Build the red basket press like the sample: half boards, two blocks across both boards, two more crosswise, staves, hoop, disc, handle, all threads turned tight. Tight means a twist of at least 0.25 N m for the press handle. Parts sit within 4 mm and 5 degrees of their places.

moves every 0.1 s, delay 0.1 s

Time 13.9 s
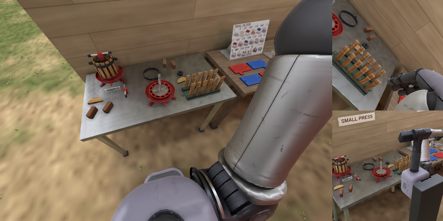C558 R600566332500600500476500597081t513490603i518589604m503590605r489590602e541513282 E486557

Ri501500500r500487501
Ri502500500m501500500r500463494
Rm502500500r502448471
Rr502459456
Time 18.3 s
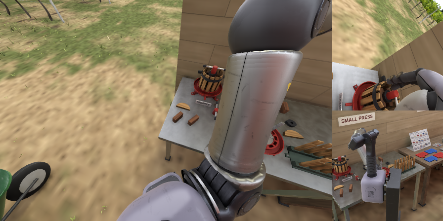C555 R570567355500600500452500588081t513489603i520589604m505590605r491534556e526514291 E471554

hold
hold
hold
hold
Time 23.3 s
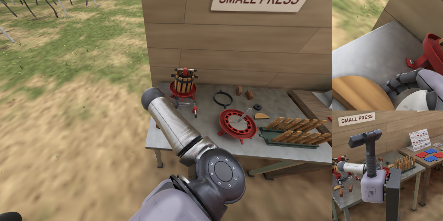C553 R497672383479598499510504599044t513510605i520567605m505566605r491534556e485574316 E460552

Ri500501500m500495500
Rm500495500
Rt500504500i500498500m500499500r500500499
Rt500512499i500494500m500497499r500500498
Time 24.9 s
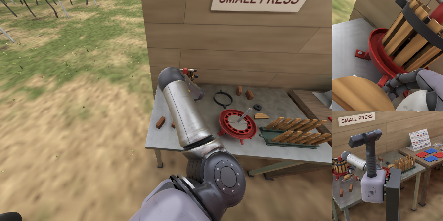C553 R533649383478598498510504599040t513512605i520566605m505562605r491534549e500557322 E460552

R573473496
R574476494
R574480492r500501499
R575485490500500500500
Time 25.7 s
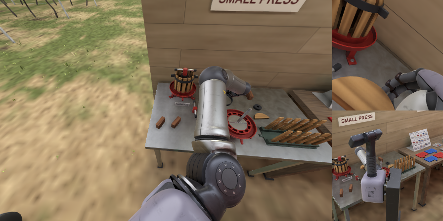C553 R586637378478598497510505599040t513512605i520566605m505562605r491536547e535558325 E460552

R571503474e562526481
R568507467e559526475
R556514459
R543520453500500499500
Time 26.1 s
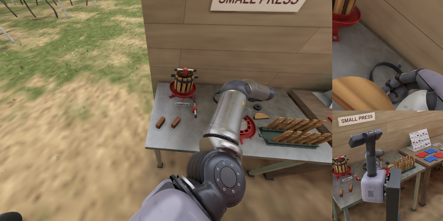C553 R613640367478597497510505599040t513512605i520566605m505562605r491536547e560569317 E460552

R525524459
R511524470
R502517484
hold
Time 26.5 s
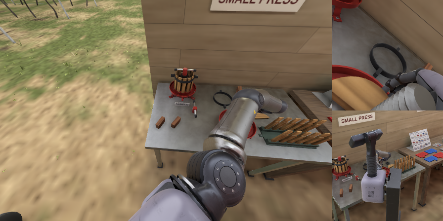C553 R620647356478598497510505599040t513512605i520566605m505562605r491536547e566572313 E460552

hold
hold
R498498499
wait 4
R498499500
hold
hold
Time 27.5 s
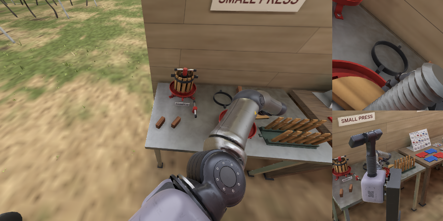C553 R620649355479598497510505599040t513512605i520566605m505562605r491536547e567572313 E460552

hold
R498500499500500501500
R499502498499500501500
R499503496498501502500
R499504496
R499505496498501502500
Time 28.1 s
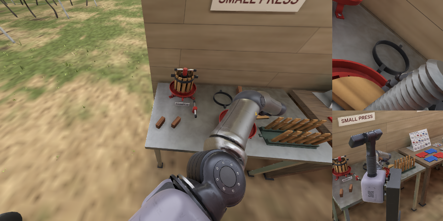C553 R620650355477597496510507599040t513512605i520566605m505562605r491536547e567573312 E460552

R499505496
R499505498499501501500
R499505499
R499504499
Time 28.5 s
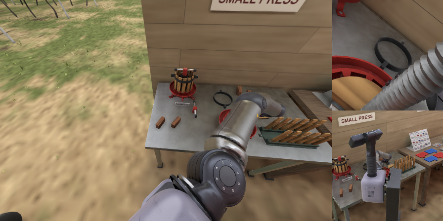C553 R620652354475597494511509599040t513512605i520566605m505562605r491536547e569574311 E460552

hold
R498500499
hold
hold
hold
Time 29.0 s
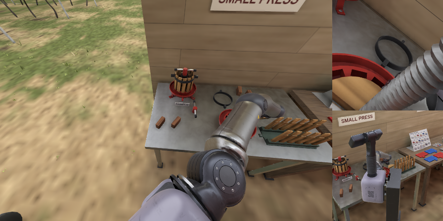C553 R620653354475597494511509599040t513511605i520565605m505561605r491536547e569574310 E460552

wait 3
R498500499
hold
hold
Rt502514498i499493500m500494499
hold
Rt501510499i500495500m500496500
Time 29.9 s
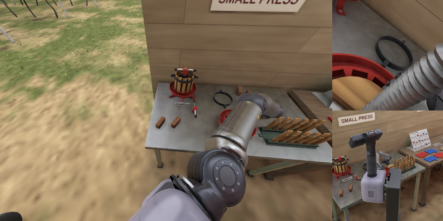C553 R620653354475597495511508599040t513511605i520566606m505561605r491536547e569574311 E460552

Rt500503500i500498500m500499500
R499501500t499499500i500501499m500501500
Rt499498500i500502500m500503500
Rt499498500i500504500m500504500
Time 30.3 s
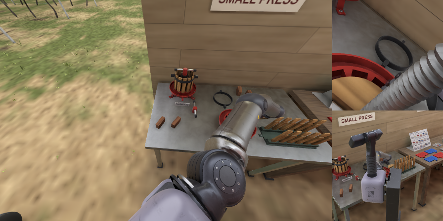C553 R620653354475597495511508599043t513509605i520566605m505561605r491536547e569574311 E460552

Rt500497500i500505500m500507501
R499499500i500503500m500511501r500499504
R499494500t500499500m500513501r500499505
R498488500t500501500m500514501r500500505
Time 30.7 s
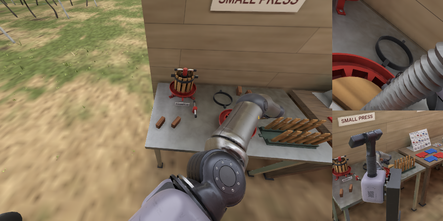C553 R620653354475597495511508599050t513506605i520571606m505565604r491535549e570574310 E460552

R498478500t500502500m500506501r500499505
R498466500m500499500
R498450500m500496500r500499503
R498439500t500497500i500503500m500500499
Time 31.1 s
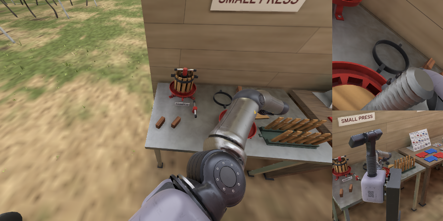C553 R620643354475597494511509599052t513507605i520571606m505573605r492534555e565570314 E460552

R499432500m500501500
R499429500m500502500
R499428499
R498429499e494487502
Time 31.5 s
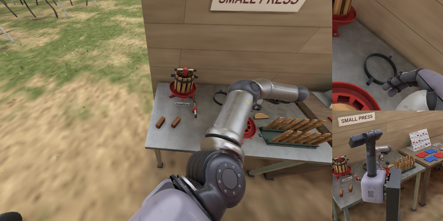C553 R620622354476597494511508599057t513505605i520574606m505574605r492534555e560565317 E460552

R498431499e498487499
R498435500e502487496
R498447500
R499461499
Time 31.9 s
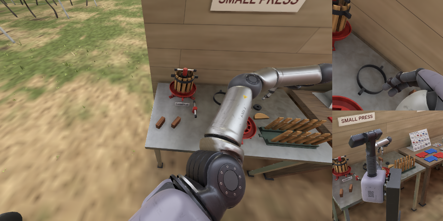C553 R620596354476597494511508599057t513505605i520574606m505574605r492534555e558558316 E460552

R499478499
hold
hold
hold
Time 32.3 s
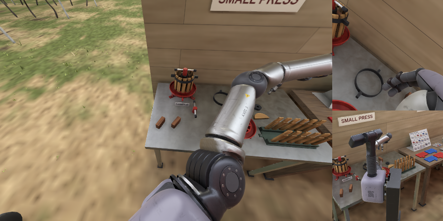C553 R620590354475597494511509599057t513505605i520574606m505574605r492534555e559557315 E460552

B500499499
B501492492
B501480480
B502467467
B503455456
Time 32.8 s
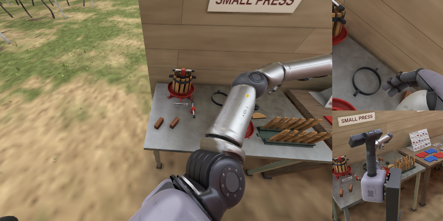C553 R620590354476597495511508599057t513505605i520574606m505574605r492534555e564557317 E460552

B503446446
B502440439
B502437436
B503436436
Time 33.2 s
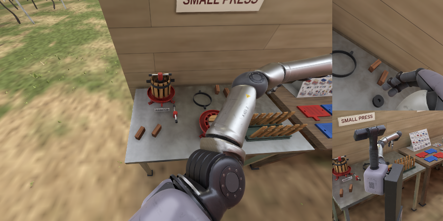C553 R620591354475597494511509599057t513505605i520574606m505574605r492534555e560557315 E460552

B503439439
B502444444
B502453452
B502464463
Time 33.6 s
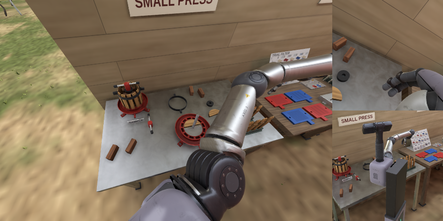C553 R619591354475597494511509599057t513505605i520574606m505574605r492534555e559556314 E460552

B502477476
B501489489
hold
hold
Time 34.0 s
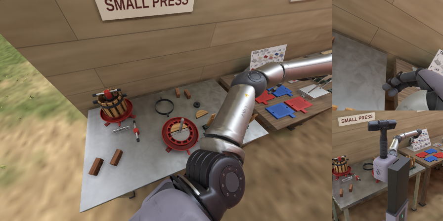C553 R619591353475597494511509599057t513505605i520574606m505574605r492534555e558556315 E460552

hold
hold
hold
hold
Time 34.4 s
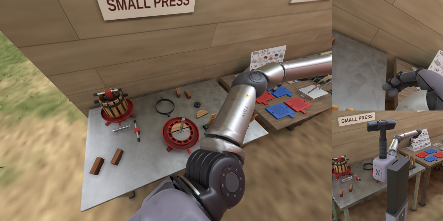C553 R620591354475597494511509599057t513505605i520574606m505574605r492534555e559557316 E460552

hold
R498499499
hold
R498502500500501502500
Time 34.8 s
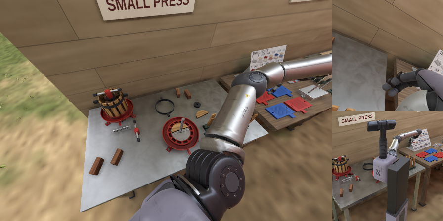C553 R620591354475597494511509599057t513505605i520574606m505574605r492534555e559557315 E460552

R496505500499501503500
R493509499499502506500
R491513499498503508500
R489517500498503510500
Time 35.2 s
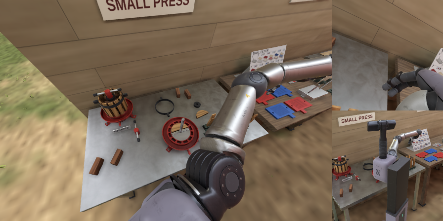C553 R618593354471595494512510599057t513505605i520574606m505574605r492534555e559557315 E460552

R487521501497504512500
R484524501496504515500
R480526502495505517500
R477528502494505519500
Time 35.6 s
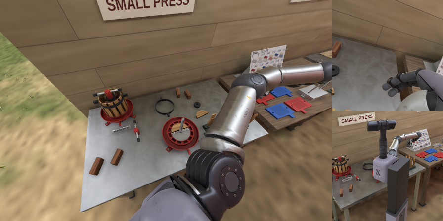C553 R613601354456589492515516598057t513505605i520574606m505574605r492534555e560559315 E460552

R473530503493505520500e504504498
R469530504493504522500
R464530505492504523500
R460529506491503524500
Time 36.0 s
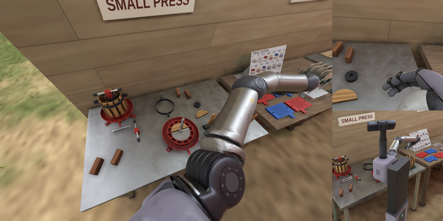C553 R603611355434574488515528595057t513505605i520574606m505574605r492534555e561561315 E460552

R455528507489503525500
R451526508488501526500
R447523508487500527500e503508499
R444518509487499527500e503508500
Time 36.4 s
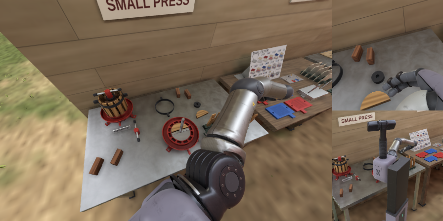C553 R589619358416552483508542590057t513505605i520574606m505574605r492534555e561563316 E460552

R441513510487497527500e502508500
R438507511486496526500e501507501
R437502511486494525500e501506500
R436495512486492525500e500508501
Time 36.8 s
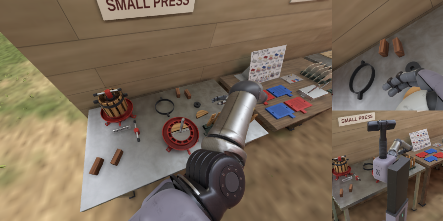C553 R569624361405518475489556582057t513505605i520574606m505574605r492534555e561566316 E460552

R436489511487490523500e500508502
R437484510488488521500e500507501
R440482507490487518500e500506501
R446484504492486514500e502509500
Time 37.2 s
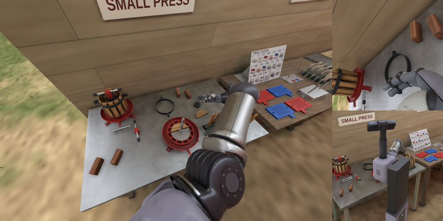C553 R546620364408485464463562569057t513505605i520574606m505574605r492534555e561567316 E460552

R454490500495487509500e503510500
R463497497499488504500e505512499
R471505494503490500500
R479512493507491497500
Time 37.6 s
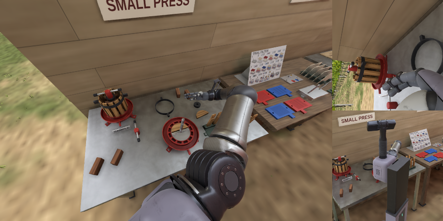C553 R530617365418470451444560557057t513505605i520574606m505574605r492534555e562571316 E460552

R486515494510493494500
R492515496512495492500
R498513499514497490500
R503510501516498490500
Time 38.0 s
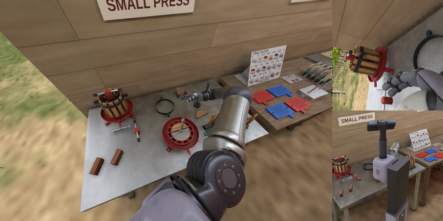C553 R524622363422482440442557558057t513505605i520574606m505574605r492534555e560572318 E460552

R507507505517499489500
R510505508518500488500
R512503512519501487500
R514501514519503487500
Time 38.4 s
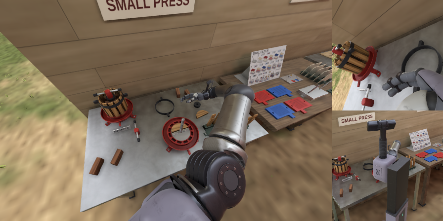C553 R526626364422502438448552567057t513505605i520574606m505574605r492534555e560570317 E460552

R514499516520504487500e531507479
R514498518520504488500e546536463
R514496520521504488500e540536466
R513494522522505487500e522521479
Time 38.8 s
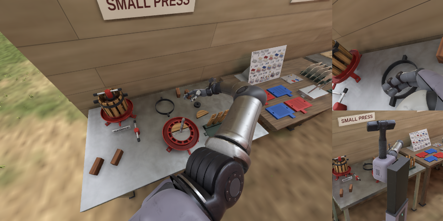C553 R532626371422530445458541581057t513505605i520574606m505574605r492534555e572575308 E460552

R515493521522504485500e512502487
R518489517522503484500e514490487
R524484513526500481500e515483484
R536476513532497474500e517478480
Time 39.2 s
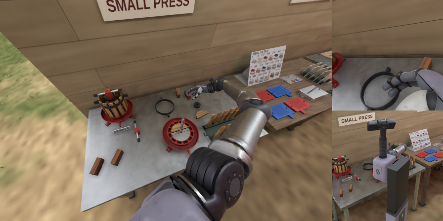C553 R536628377425549455465530589057t513505605i520574606m505574605r492534555e575578305 E460552

R545470512536493468500e518473476
R551466508536490465500
R551464504533488464500
R545467499525488469500
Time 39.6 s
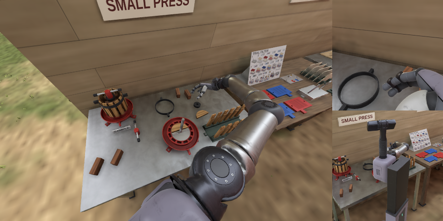C553 R549623380445578470466511593057t513505605i520574606m505574605r492534555e581570297 E460552

R533479495515491477500
R527488494510493483500
R522491495507494486500
R517492495506495489500
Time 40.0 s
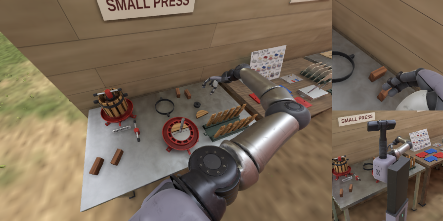C553 R562616379470594483458504591057t513505605i520574606m505574605r492534555e583566293 E460552

R512493496504497492500
R508495497503498494500
hold
hold
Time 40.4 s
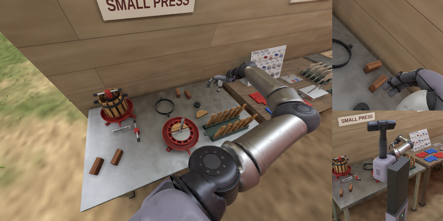C553 R568614378482598487454503589057t513505605i520574606m505574605r492534555e585564290 E460552

hold
R499511499
R499525499
R498543499
